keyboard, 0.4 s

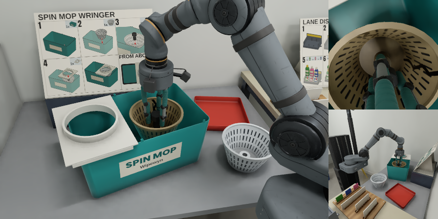R -16 544 685, 0 100 0, -70 0 72, 38. Camera 691, 1 59 80, 100 -2 0

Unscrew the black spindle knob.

> q38 x4
